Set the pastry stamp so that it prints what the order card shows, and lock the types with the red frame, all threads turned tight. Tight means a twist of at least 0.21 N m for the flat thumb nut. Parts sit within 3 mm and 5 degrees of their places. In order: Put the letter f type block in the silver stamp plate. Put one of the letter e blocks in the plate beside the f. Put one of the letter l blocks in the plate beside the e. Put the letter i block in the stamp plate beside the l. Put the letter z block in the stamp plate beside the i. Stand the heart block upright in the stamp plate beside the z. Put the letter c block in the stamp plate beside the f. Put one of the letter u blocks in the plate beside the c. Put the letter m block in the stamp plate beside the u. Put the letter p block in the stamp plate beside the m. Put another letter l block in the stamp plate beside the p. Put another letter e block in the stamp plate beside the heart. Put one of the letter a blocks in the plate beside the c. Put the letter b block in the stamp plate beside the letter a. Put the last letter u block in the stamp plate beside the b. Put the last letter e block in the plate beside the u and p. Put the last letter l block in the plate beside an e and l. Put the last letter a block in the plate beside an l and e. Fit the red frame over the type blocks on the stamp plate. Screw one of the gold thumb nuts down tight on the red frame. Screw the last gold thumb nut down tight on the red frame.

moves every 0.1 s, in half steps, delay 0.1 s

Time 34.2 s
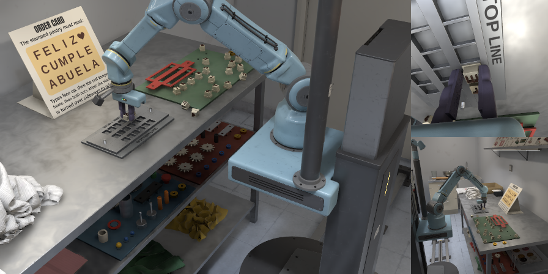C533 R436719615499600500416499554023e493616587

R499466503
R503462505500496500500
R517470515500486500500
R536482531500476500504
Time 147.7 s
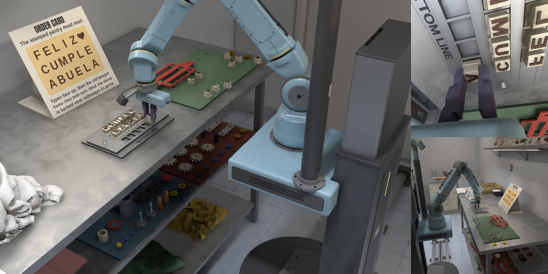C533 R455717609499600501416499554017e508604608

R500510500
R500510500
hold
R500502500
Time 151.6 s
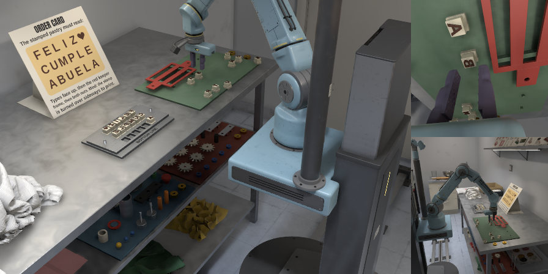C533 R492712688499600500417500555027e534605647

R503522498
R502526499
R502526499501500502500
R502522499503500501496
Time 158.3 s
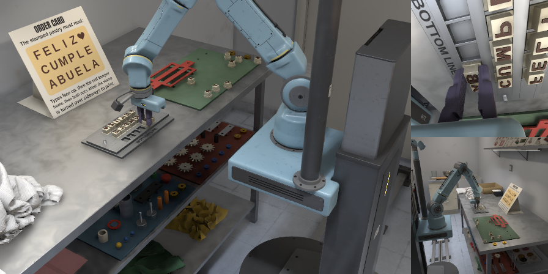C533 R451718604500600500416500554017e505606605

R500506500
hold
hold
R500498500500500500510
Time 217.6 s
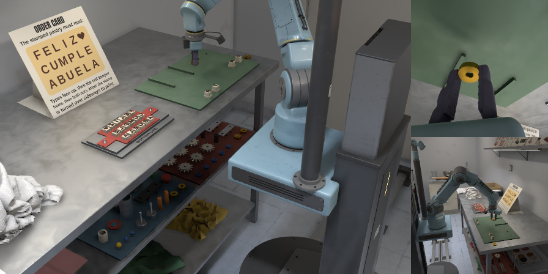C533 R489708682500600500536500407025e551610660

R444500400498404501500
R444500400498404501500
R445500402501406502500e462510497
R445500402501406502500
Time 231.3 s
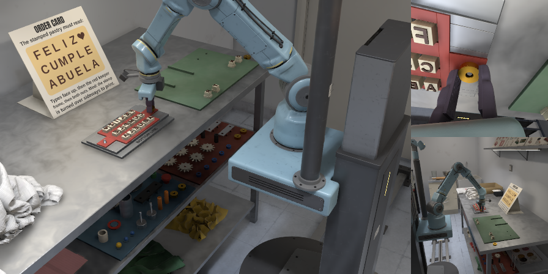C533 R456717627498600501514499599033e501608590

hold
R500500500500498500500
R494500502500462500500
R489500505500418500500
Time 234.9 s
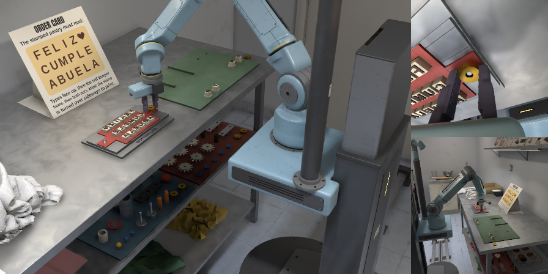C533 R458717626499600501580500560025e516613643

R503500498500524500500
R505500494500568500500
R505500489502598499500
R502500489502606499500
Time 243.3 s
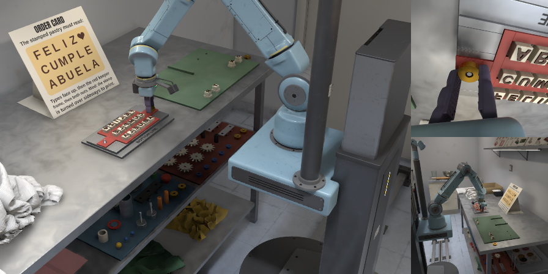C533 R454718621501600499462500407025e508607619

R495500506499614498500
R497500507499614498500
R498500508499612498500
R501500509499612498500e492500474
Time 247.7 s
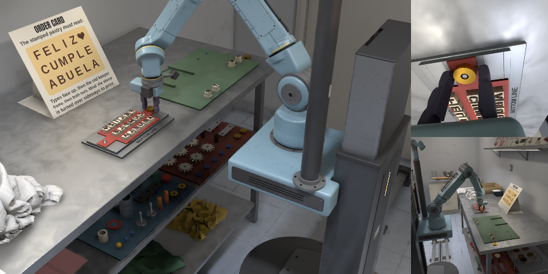C533 R460718623501600501597500477035e515609635

R500500514500394500500
R496500515500394500500e511522548
R495500513498404501500e511526551
R493500507498438501500e506518530
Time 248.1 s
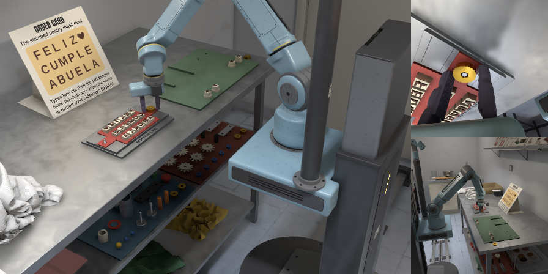C533 R459718626500600501585500552035e517614645

R494500499500478500481e498508508
R495500496
hold
hold
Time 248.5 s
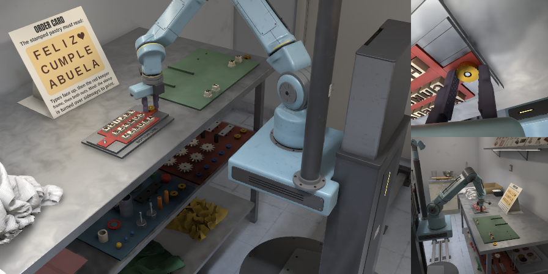C533 R458718625499600501580500560026e517615646

hold
hold
hold
hold
R505502497500544500500
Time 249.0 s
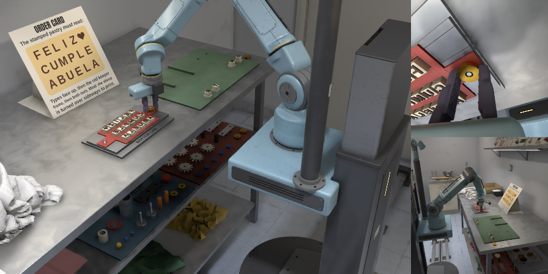C533 R458718625499600501580500560025e517615646

R507502493500586500500
R506502491500602500500
R503502491502604499500
R503502491501606497500
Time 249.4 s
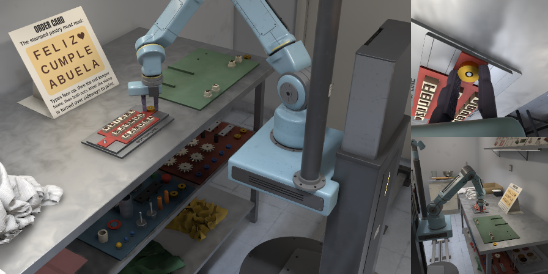C533 R458718623500600501599501485025e515611639

R500502490501610497500
R499502491501610497500e487492467
R497502492501610497500
R499502496501586497500
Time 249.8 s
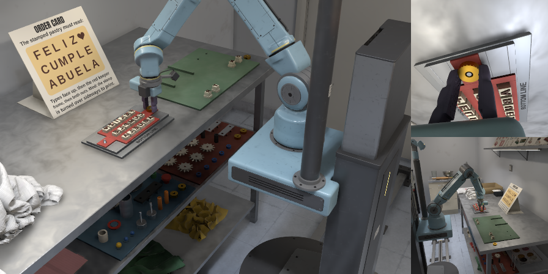C533 R457718621500600501559501419025e513609632

R501502497501558497500
R502502499499542498500
R503502498499538498500
R504502499501538497500
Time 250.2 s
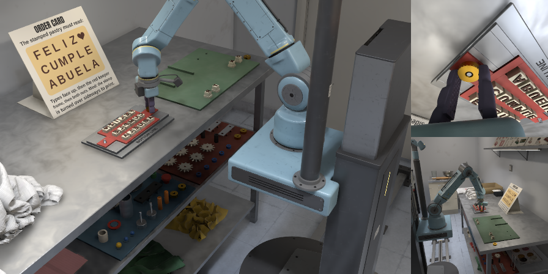C533 R456718621500600501536500407025e511608628

R503502498499540496500
R503502498498540497500
R503502501499538498500
R503502501499538498500
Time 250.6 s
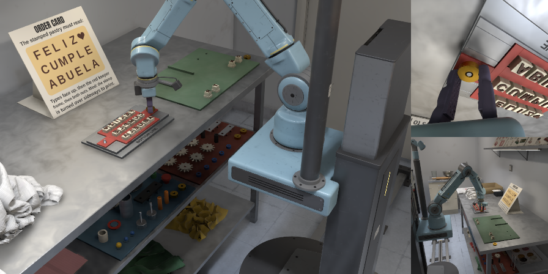C533 R455718621501600500505500400025e510608626

R503502501499538498500
R503502501499538498500
R503502501499538498500
R502502499499540498500
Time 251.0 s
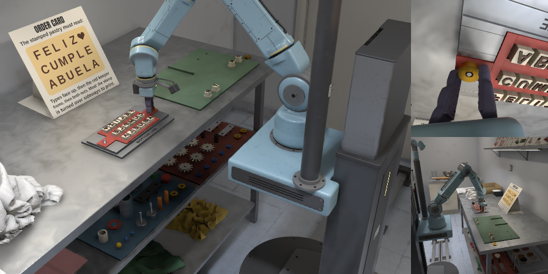C533 R454718621500600500478500402025e509607623

R503502501499542498500
R503502501499544498500
R503502501499544498500
R503502501499542498500
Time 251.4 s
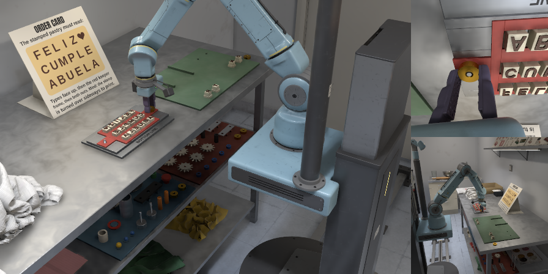C533 R454718621500600500450500413025e508607620

R503502501498544497500
R503502501498544497500e498500497
R503502501499542498500
R503502501499542498500
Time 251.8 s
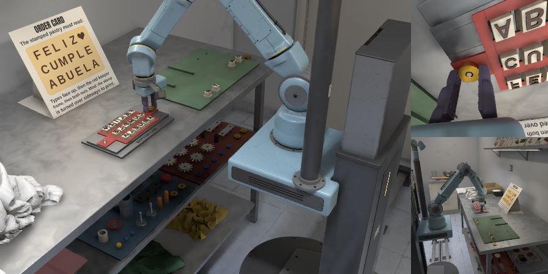C533 R453718622500600499429500430025e508607619

R503502501499542498500
R503500501499534498500
R502500499500486500500
hold
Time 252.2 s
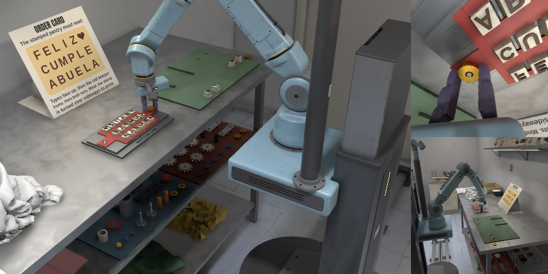C533 R453718622500600499422500437025e507607617

R502500499500490500500
hold
hold
R503500498500510500500
R505500497499518498500
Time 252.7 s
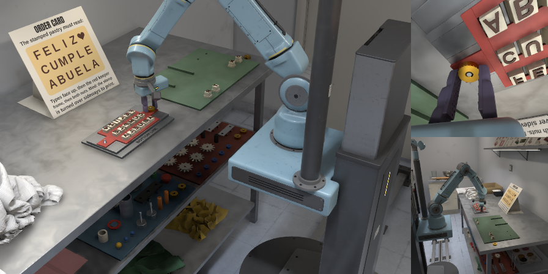C533 R453718622500600499423500437025e507607617

R505500497499514498500
hold
hold
R505500497499510498500
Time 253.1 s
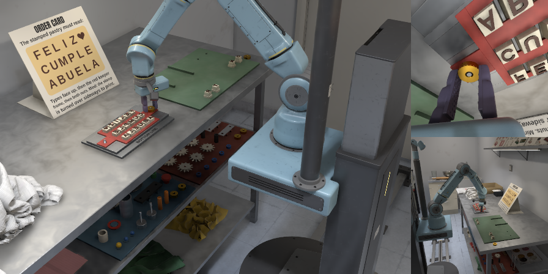C533 R453718622500600499418499442025e507607617

R505500497499518498500
R505500497499514498500
hold
hold
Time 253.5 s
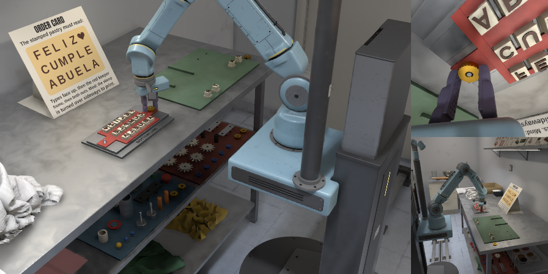C533 R453718622500600499414499448025e507607616

R505500497499510498500
R505500497499518498500
R505500497499514498500
hold
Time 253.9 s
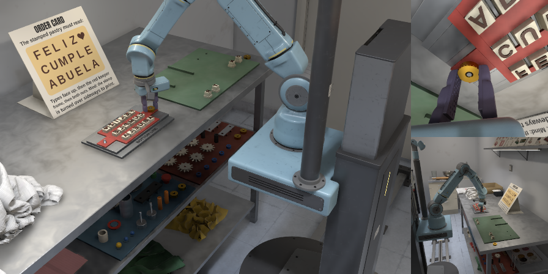C533 R453718623500600499411499454025e507607616

hold
R505500497499508498500
R505500497499510498500
R505500497499508498500
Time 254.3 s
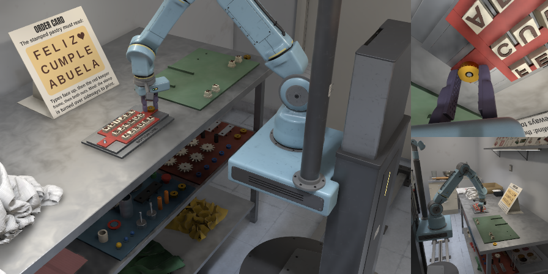C533 R453718623500600499410499457025e507607615

hold
hold
R500500500500500500500
hold
hold
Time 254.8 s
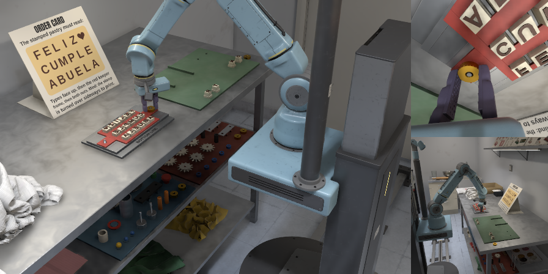C533 R453718623500600499409499457025e507607615

hold
R500500500500500500510
hold
hold
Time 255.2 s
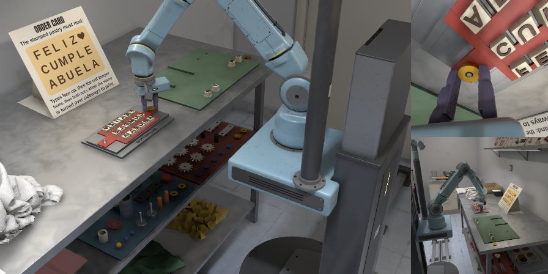C533 R452718623500600499410499457035e507607615

hold
hold
hold
R501490497499502498500
R501480494499504498500
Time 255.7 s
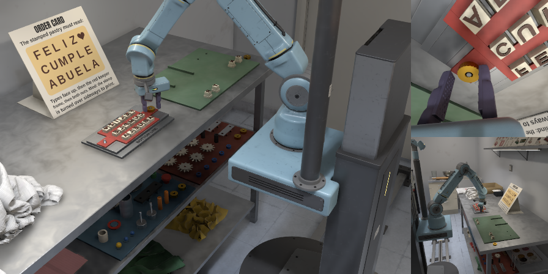C533 R452717622500600499409500458035e507606615

R501470497
R505466504500502500500
R518472522500504500500
R533484541500506500503
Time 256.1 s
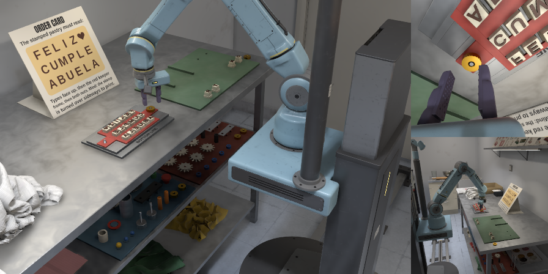C533 R455710625500600499408500461035e511603615

R547494565500508500500
R562498583500512500500
R572500594500514500500
R575500599500514500500
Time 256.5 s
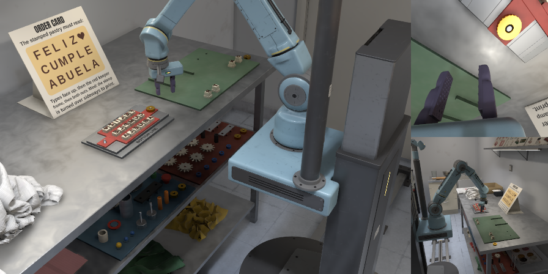C533 R469710643500600499405500469038e519600622

R575500599500514500500
R575500602500516500500
R572500598500516500500
R572500598502514499500
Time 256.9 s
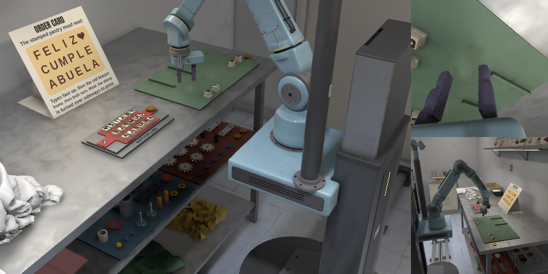C533 R486710665500600499402500481038e528599631

R575500602502514499500
R572500598500514500500e540508548
R572500598500516500500e541510549
R575500599500516500500
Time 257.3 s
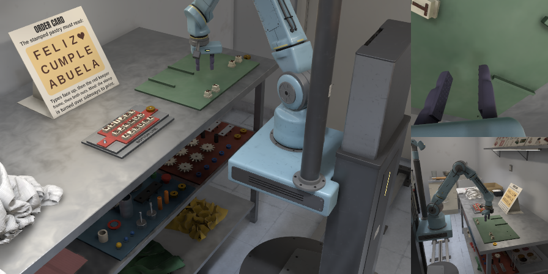C533 R502710687500600499400500492038e536601641

R574500600500514500500
R575500602502516499500
R576500600502516499500
R572500598501514502500
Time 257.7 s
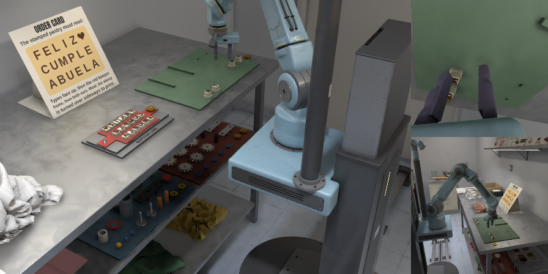C533 R519710708500600499400500503038e544605652

R574500600501514502500
R571502597500514500500
R562506583500514500500
R553512570502512499500
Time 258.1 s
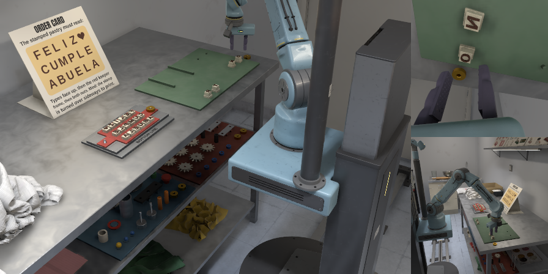C533 R534711728499600499401500514038e550613663

R537520547
R521526527500504500500
R508524512
R502520503
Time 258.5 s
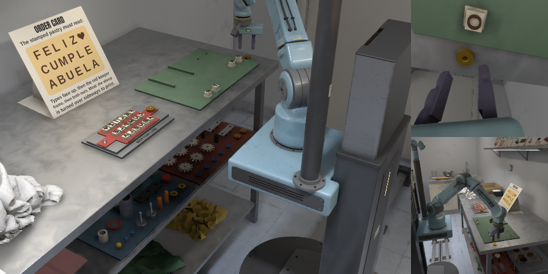C533 R538715733500600499401500516038e552618668

hold
hold
hold
R501506497
R505512497
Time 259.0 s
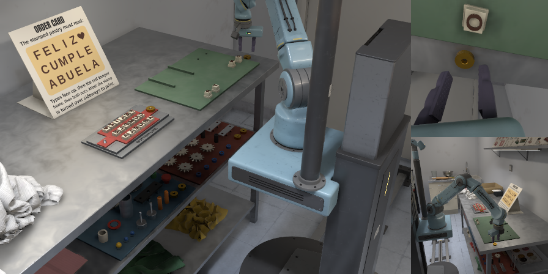C533 R538717733500600499401500516038e552619669

R507520495502498499500
R505524497
R502524499500500500500
R503522501500500500496
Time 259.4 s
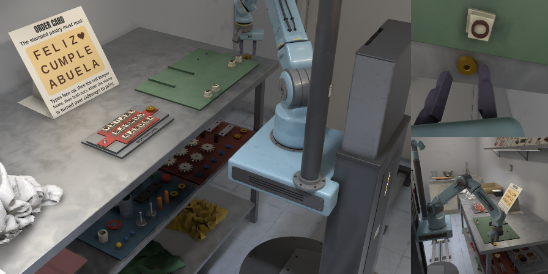C533 R539722733500600499401500516038e552620670

R504514499500500500500
R504506499
hold
R502502499
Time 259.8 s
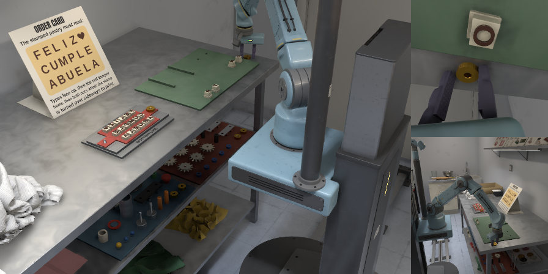C533 R540724733500600499401500516034e552621671

R502500499500500500482
R500500500
hold
hold
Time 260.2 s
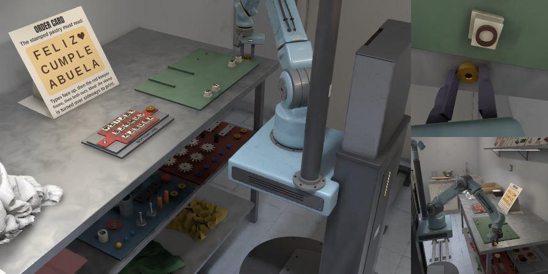C533 R540724732500600499401500516027e552621671

hold
hold
R500488500
R500474500
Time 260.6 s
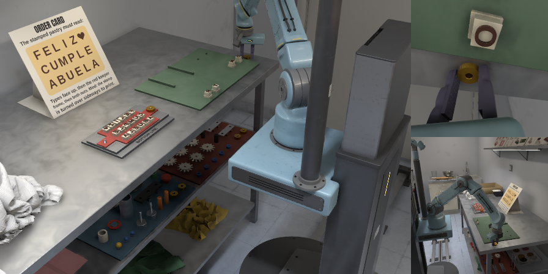C533 R540723732500600499401500516027e552621670

R499458498500498500500
R495448493500494500500
R485446479500482500500e510466472
R470454460500468500500
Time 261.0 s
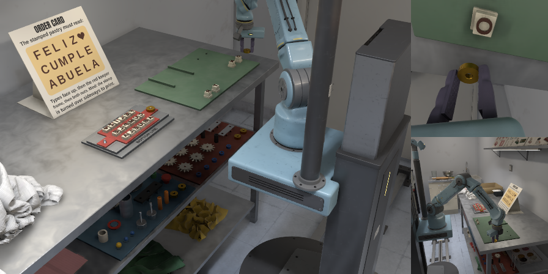C533 R539714731500600500401500512027e553615666

R454470437500450500500
R438486417500434500500
R431496407500424500500
R426498400498418501500
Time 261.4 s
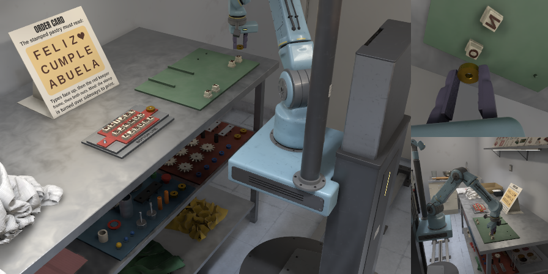C533 R528708716500600500405500470027e552606656

R428500399498420501500
R425500398501418502500
R425500398501418502500
R426498400500420500500
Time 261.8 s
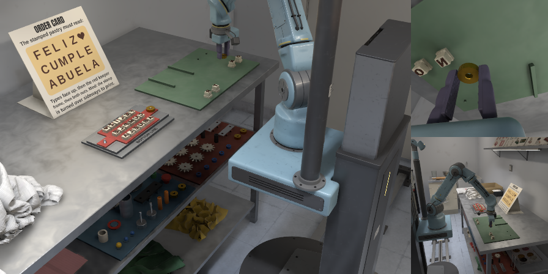C533 R511708694500600500440500420027e548601648

R425500398498418501500
R425500398498418501500e479494480
R429500401500420500500e477496484
R428500399500418500500
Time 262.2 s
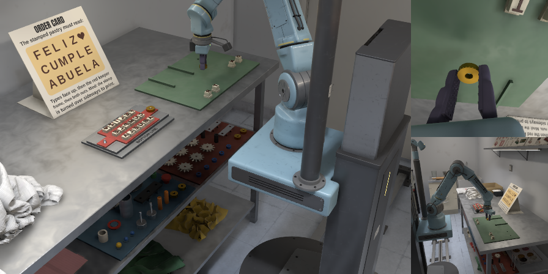C533 R493708669500600499507499400027e543599643

R428500399498420501500
R428500402498420501500
R425500398501418502500
R425500398501418502500
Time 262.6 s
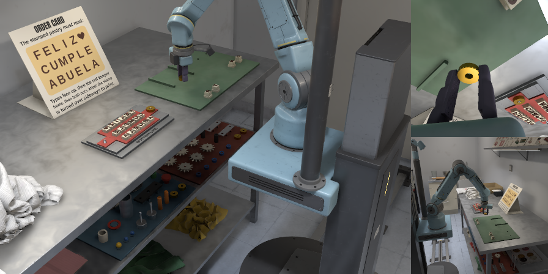C533 R479708650500600499558499419027e534601640

R428500399498420501500
R428500402498420501500
R426500400500420500500
R427500397500418500500
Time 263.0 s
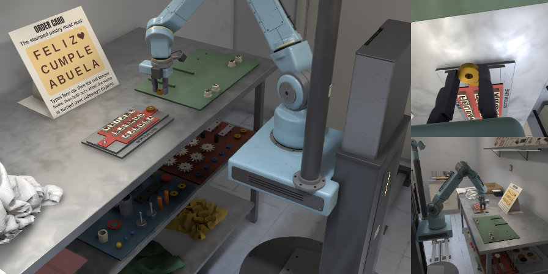C533 R460708625501600500597499476027e521606637

R428500399498418501500
R426500400498418501500
R426500400498420501500
R428500399498420501500
